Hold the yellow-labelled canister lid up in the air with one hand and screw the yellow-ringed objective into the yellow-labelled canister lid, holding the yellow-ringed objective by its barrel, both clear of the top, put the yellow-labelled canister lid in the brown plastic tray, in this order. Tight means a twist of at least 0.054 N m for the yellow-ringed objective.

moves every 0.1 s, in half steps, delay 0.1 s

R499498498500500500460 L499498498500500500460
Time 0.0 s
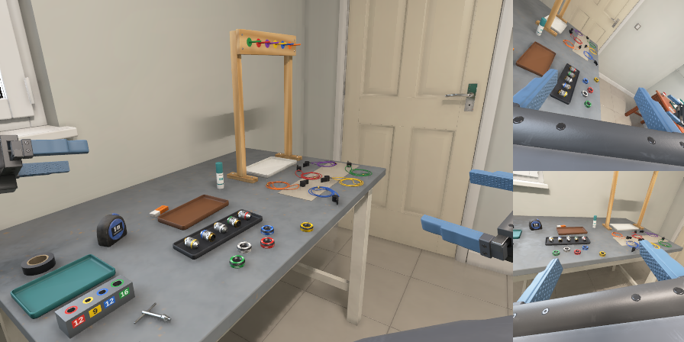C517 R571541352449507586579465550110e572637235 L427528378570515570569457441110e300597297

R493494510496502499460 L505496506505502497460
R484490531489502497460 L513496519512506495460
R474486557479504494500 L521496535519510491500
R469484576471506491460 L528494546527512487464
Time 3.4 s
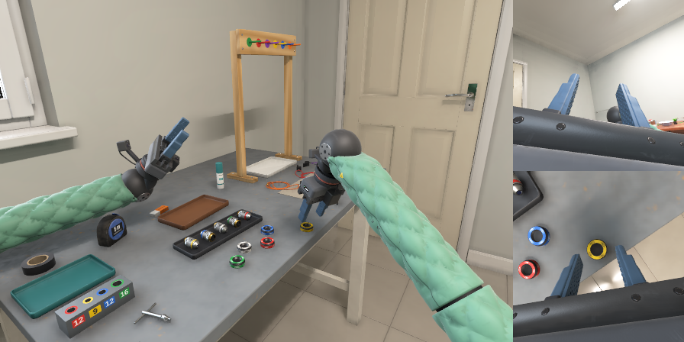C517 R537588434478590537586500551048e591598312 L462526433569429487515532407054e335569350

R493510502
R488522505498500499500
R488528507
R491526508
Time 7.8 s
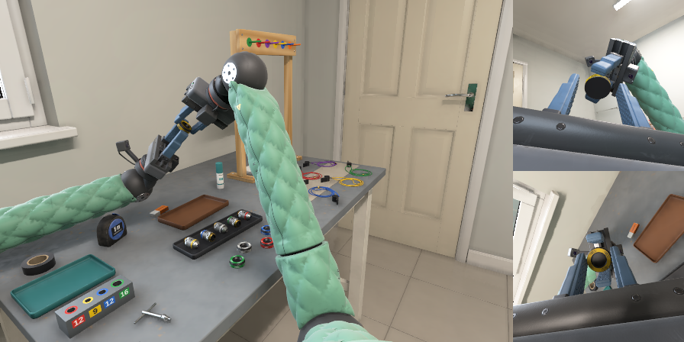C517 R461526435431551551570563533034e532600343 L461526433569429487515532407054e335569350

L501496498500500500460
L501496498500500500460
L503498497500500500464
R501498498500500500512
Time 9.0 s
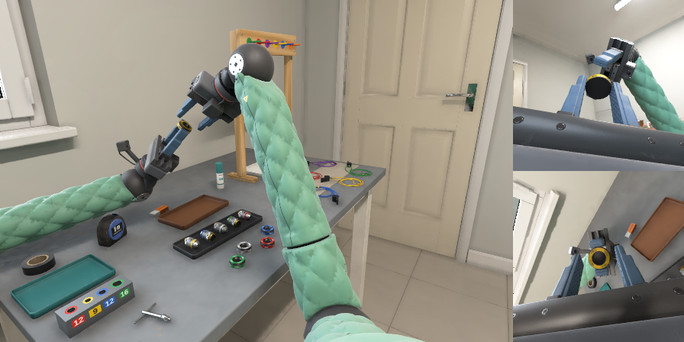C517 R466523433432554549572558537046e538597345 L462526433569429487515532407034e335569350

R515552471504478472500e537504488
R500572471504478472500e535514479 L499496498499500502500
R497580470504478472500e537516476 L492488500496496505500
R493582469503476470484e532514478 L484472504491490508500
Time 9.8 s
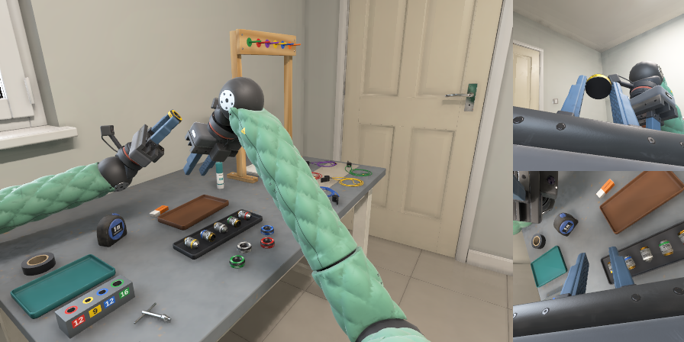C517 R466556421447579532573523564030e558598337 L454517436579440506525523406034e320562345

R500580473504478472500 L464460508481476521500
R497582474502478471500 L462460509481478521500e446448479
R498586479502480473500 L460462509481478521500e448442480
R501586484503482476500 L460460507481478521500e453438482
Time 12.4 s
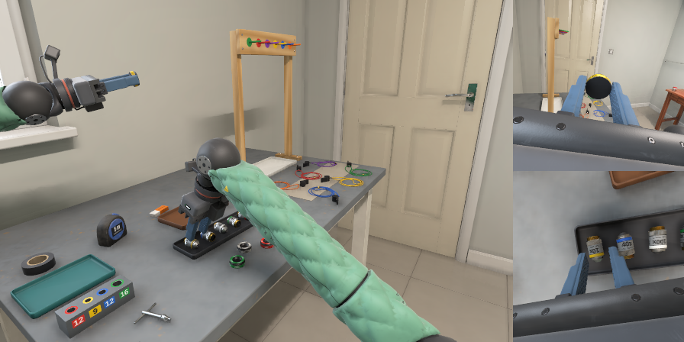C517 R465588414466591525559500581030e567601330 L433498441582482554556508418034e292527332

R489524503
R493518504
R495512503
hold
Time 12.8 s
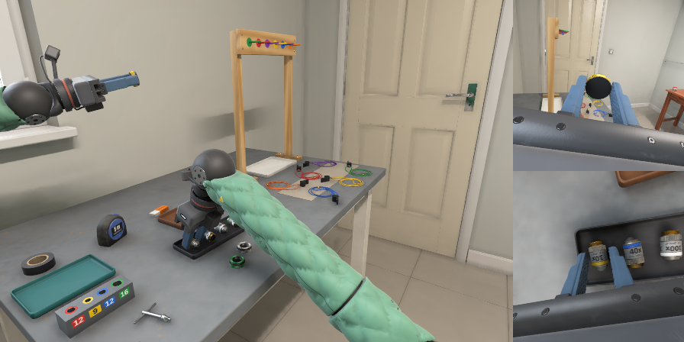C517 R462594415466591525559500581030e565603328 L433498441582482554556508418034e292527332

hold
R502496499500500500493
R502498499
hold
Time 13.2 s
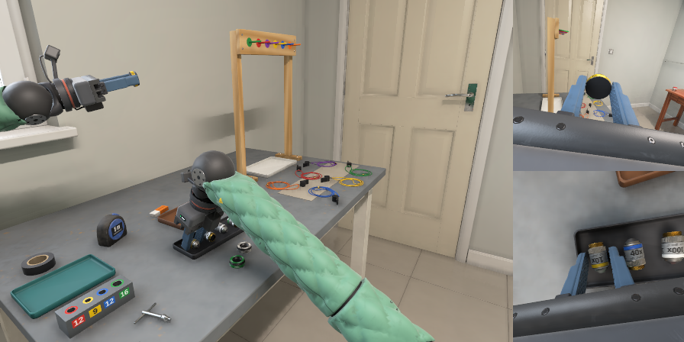C517 R462594415466591525559500581028e565603328 L433498441582482554556508418034e292527332

R501498498500500500493
hold
hold
hold
R502482499504496499500 L502496499477504487500
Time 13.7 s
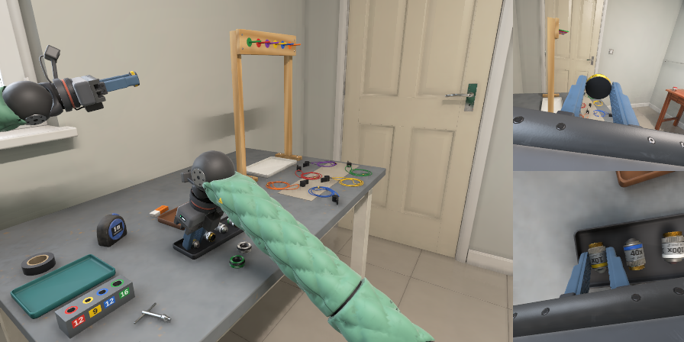C517 R462594415466591525559500581023e565603329 L433498441582482554556508418034e292527332

R502458499509490498500e496488513 L502496499443512462500
R499428504513484498500 L503496497420516447500
R497408510520478498500 L503498497413518442500
R495400517522474496500 L503496497414518440500
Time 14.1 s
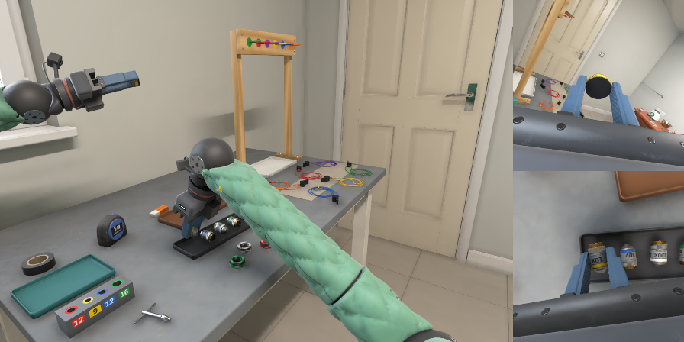C517 R462584416465589529552493585023e566600331 L433498441582483555544457421034e292526332

R492406525524472497500e494454540 L503496497415518441500
R489412530524472497500e488456538 L505498497415518441500e502464507
R488414532524472497500e490454539 L505498497413518442500e501448504
R488414534524474497500e491452537 L506496495411520442500
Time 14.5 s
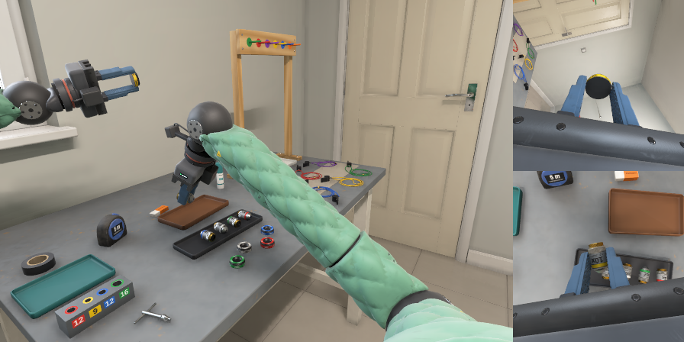C517 R460565422461585536533476591023e566589340 L433498441582482555504407463034e292524332

R488414534524472497500e489454536 L506496493412520440500
R488414532524472497500e488454534 L504496493415518443500
R488416532525474495500e486456531 L504500495415518443500
R486414533526474495500 L504496495413518442500
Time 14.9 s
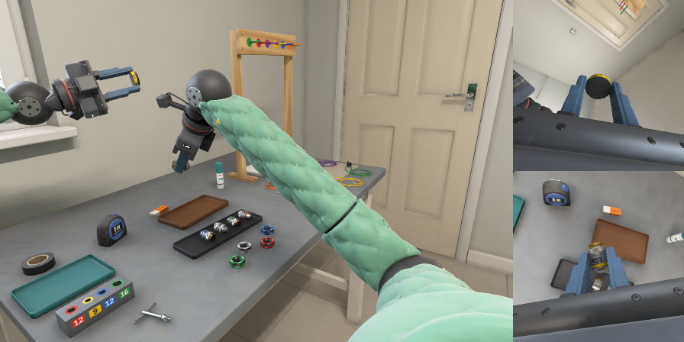C517 R457547430456579542512459590023e565578347 L433498441582482554461413530034e291512331

R486416531524472497500 L506498495415518443500
R486414531524472497500 L506498495413518442500
R486412531524472497500e481456530 L506496495412518440500e510482509
R487416529524472497500e477460527 L506496493415518443500
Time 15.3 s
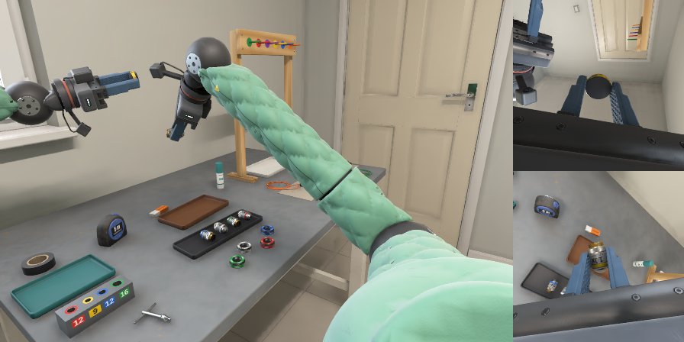C517 R453527438448572546490442581023e562565356 L433498441582483555443481580034e291506330

R488412532524472497500e477456527 L506496493414520440500
R489414530524474497500e478456525 L506496495415518441500
R487416529524474497500e476456524 L506496495413518442500
R485418529526472497500e474456524 L506496495413518442500
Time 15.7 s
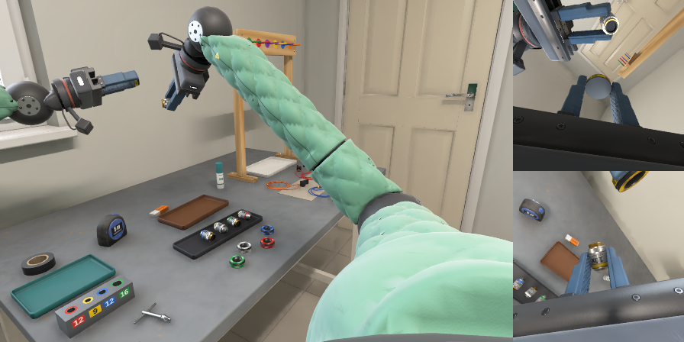C517 R450511445442566547475430567023e559557360 L433498441582482555459548577034e291504330

R484422524525472495500e473460521 L504496495414518440500
R478438510524476497500 L504496495412518440500
R469464493520480498500 L504496495414518440500e508496509
R469486484515484498500 L506496495415518441500
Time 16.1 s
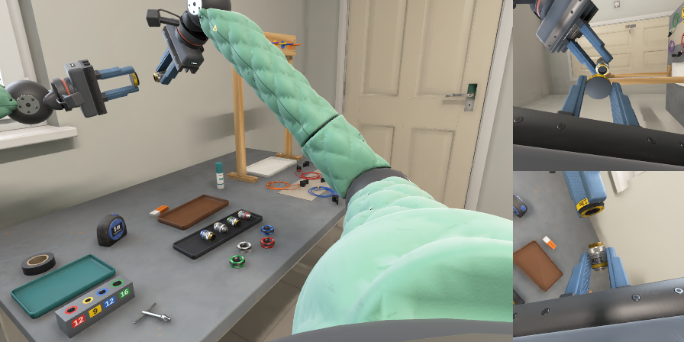C517 R445497449435560546461421548023e555547364 L433498441582483555499595531034e291503330

R474494482511486499500 L506496495415518441500e511496512
R484500485506492500500 L506498495415518443500
L506494495415518441500e508496509
L504496495412518440500e510494509
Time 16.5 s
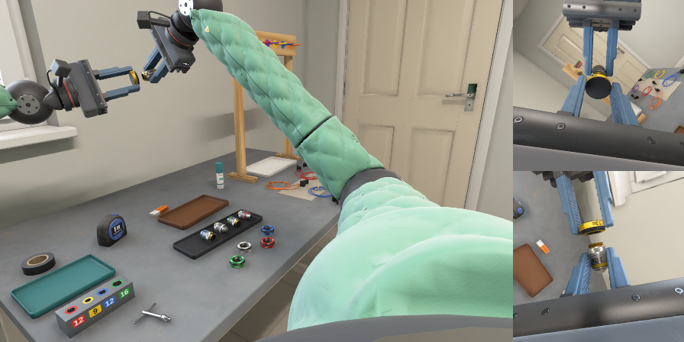C517 R440497446432558545457419539023e553548365 L433498441582483555541585466034e291502330

L504496495415518441500
L503498497437514458500e511500512
L505498497470506481500
L506496495
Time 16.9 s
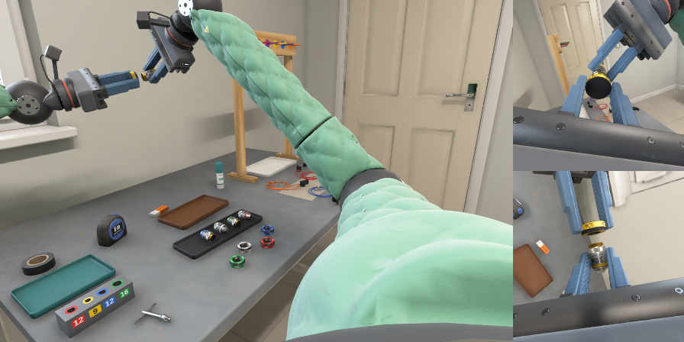C517 R440497446432558545457419539023e553548365 L433498441582483555557537426034e291501330

hold
L504496495500500500500
R497498495500498500500
R492500491
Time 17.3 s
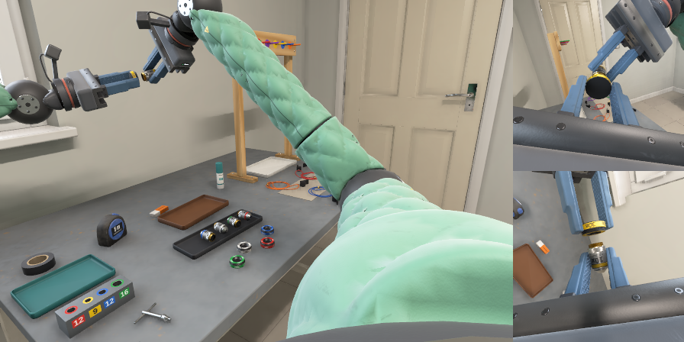C517 R440497446432558544457419539023e553548365 L433498441582483555557537426034e291501330

R488500490500498500500
R490498491
R492498491
R494498492
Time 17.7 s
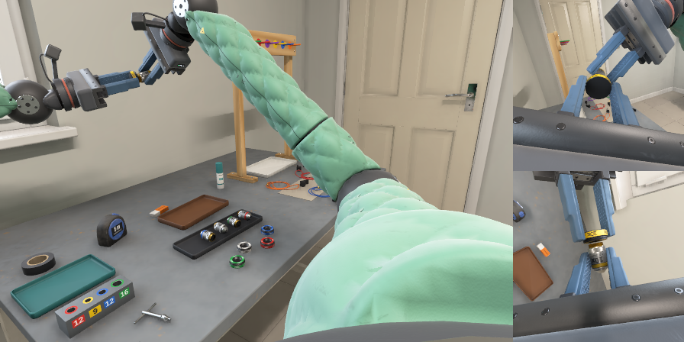C517 R437498445431558543456419539023e552548365 L433498441582483555557537426034e291501330

R498498493 L506496495523496515500
L506496495559488539500e511496512
L506496495582482554500
R501496496 L506496495590480561500e509504511
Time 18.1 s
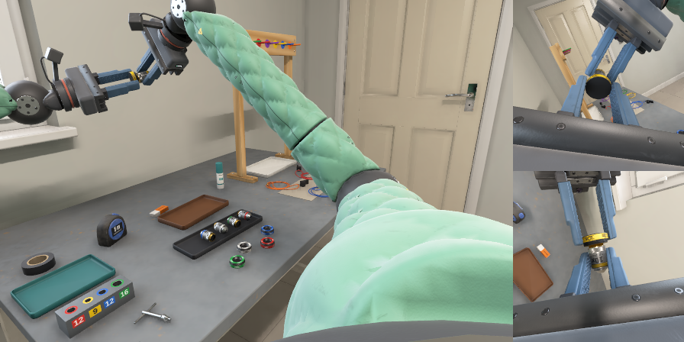C517 R437498444431558544456419539023e551549365 L433498441582482554551566444034e291501330

L505496497590480561500
L505496497590480561500e511500512
R501498496 L505498497590480561500
L507496496590480561500
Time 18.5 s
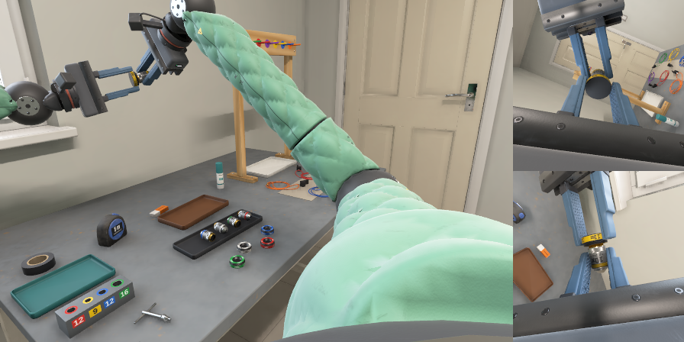C517 R437498444431558544456419539023e551548365 L433498441582482554516598508034e291502330

L507496496590480561500e507508511
L505496497588480560500
L505496497590480563500e511498512
L505498497590480561500
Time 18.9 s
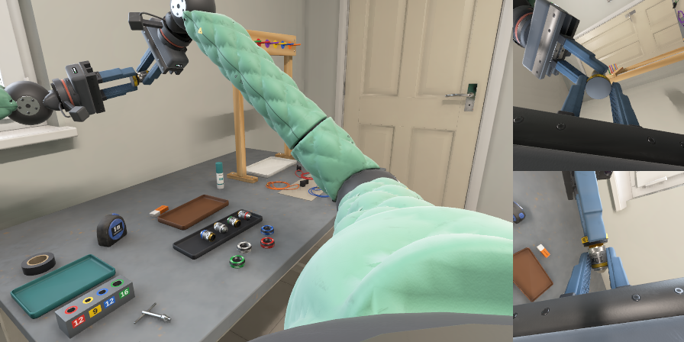C517 R437498444431558544456419539023e551548365 L433498441582482554470568567034e291504330

L507496498588480560500e509506511
L505496497588480560500
L506496495590480561500e509508511
L506496495588480560500
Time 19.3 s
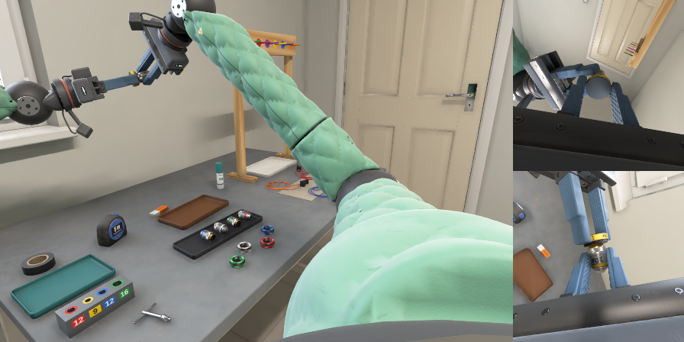C517 R437498444431558544456419539023e551548365 L433498441582483554444494583034e291505330

L507494496588480560500
L507496496592480561500e507516511
L507496496590482561500
L507496496590480561500e509518511
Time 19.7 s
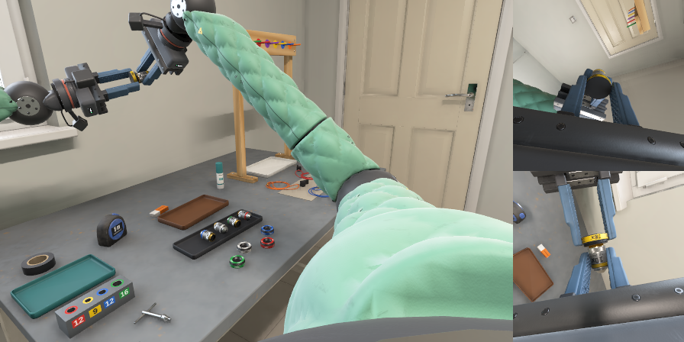C517 R437498444431558544456419539023e551548365 L433498441582483554454424546034e290508330

L508496494589480558500
L507496496588482560500
L507494496588482560500
L508496494591480559500
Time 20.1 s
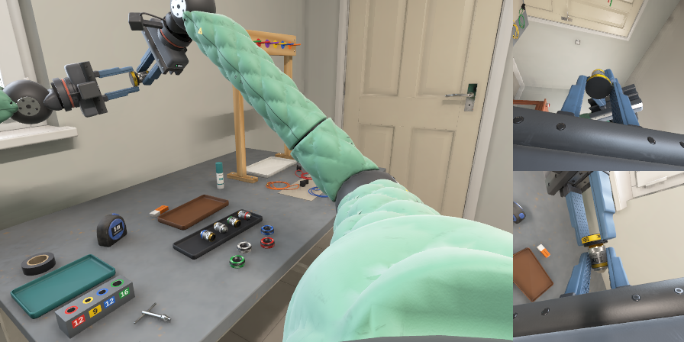C517 R437498444431558544456419539023e551549365 L433498441582483554493402480034e291514331

L506498495591480559500
L505496497590480561500
L507496496590480561500
L507496496588482560500
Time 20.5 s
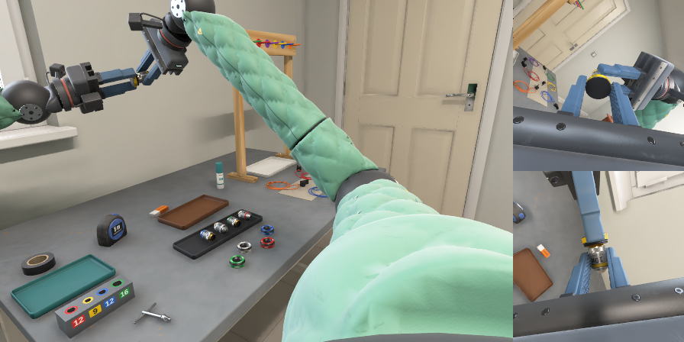C517 R436498444431558544456419539023e551549365 L433498441582483555537444426034e291525331

L505496497564486542500
L505496497530494519500
hold
hold
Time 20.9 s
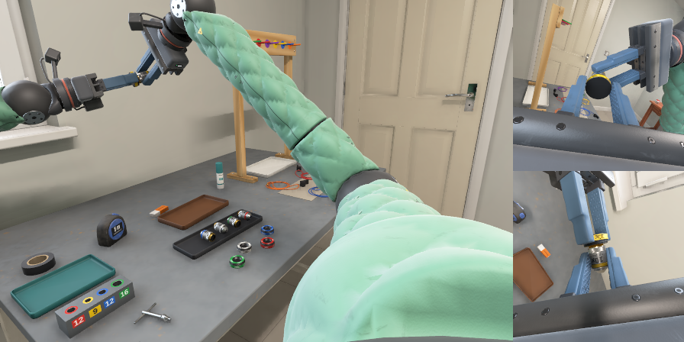C517 R437498444431558544456419539023e551549365 L433498441582483555553486416034e292527331

R501496496500500500510
hold
hold
hold
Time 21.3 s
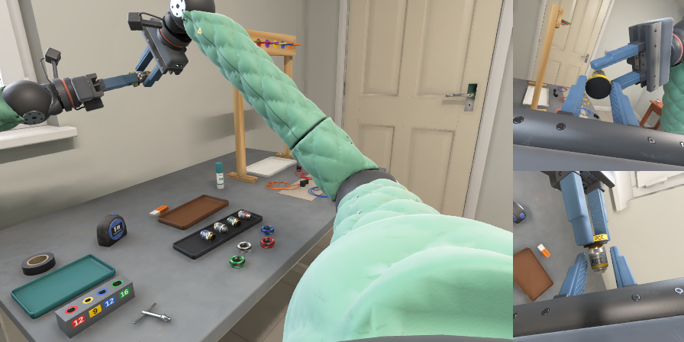C517 R436498444431558544456419539033e551548365 L433498441582483555553486416034e292526332

hold
R502498499496492505500 L503496497476506484500
R503496497488480511500 L503496497439512459500
R505496497485472514500 L503498497419516444500e503480505
R502498499483468516500 L505500497412520440500e503466505
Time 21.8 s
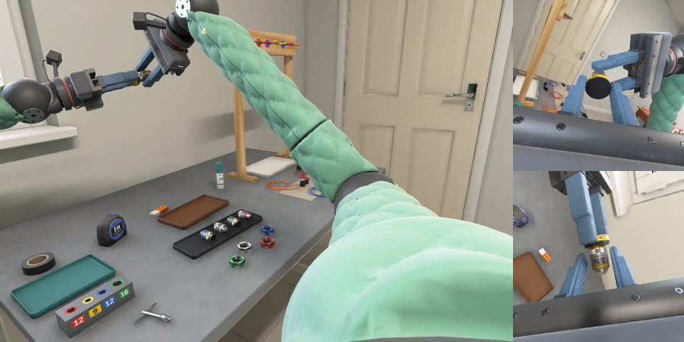C517 R436498444426557536456419539033e550550365 L433498441582483555546462420034e292526332

R502496499483470516500 L503498497405522434500e501452504
R501496496483470514500 L506498493405520436500e501444504
R501496496485470514500e456512508 L506496493411518442500
R503496497485470516500 L504494495412518440500
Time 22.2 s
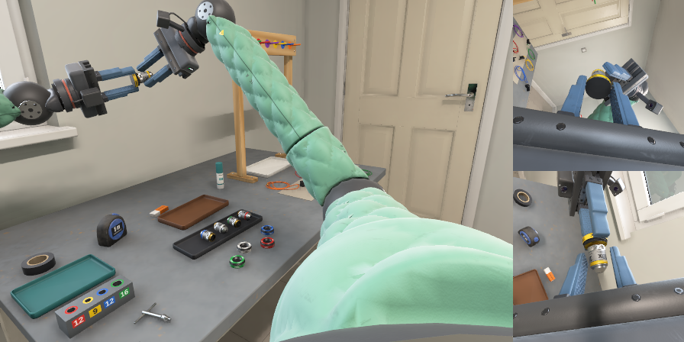C517 R437498444415551511456419539033e545552366 L433498441582482554505407463034e291520331

R501498496483470514500 L504498495412518440500e508444507
R501494496483470514500 L506498495412518440500
R500496494483468516500 L506496493410520439500e512462510
R499498496485470516500 L506498495410520439500e510472509
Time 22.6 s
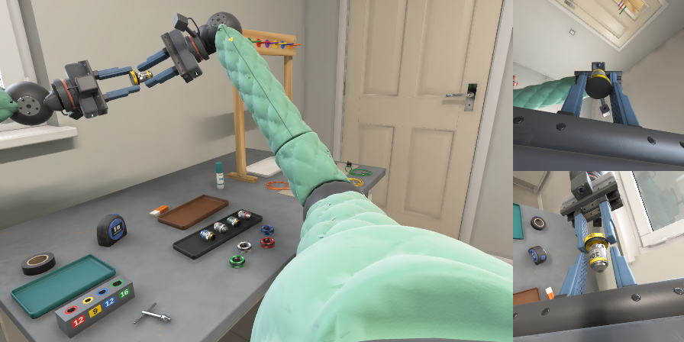C517 R436498444410541485457419539033e537554368 L433498441582482555461412529034e291510331

R499498496485470514500 L506494493413520442500
R500498494483470514500 L506498493412520440500e510484509
R500496494483470514500 L506498495410518439500e510486509
R498496493483468514500 L506496495410518439500
